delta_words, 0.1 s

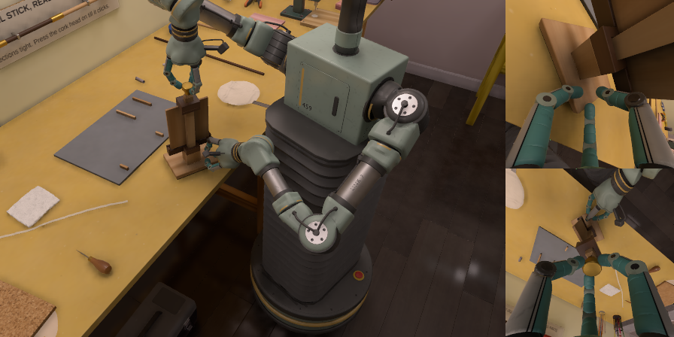R -170 592 889, -8 99 12, -44 8 -90, 25, tips 0 -17 146, 19 11 146, -20 10 147. L -134 882 926, -62 57 54, -43 -82 38, 24, tips 0 20 147, 17 -10 147, -17 -10 147. Base. Camera 921, 0 71 70, 100 0 0

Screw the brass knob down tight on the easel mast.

R left 1 ccw 7 tipright 1 open 3t500498500i502501500m498501500 L down 3 tipaway 0 open 4t500500500i502495501m499496500 B500500500
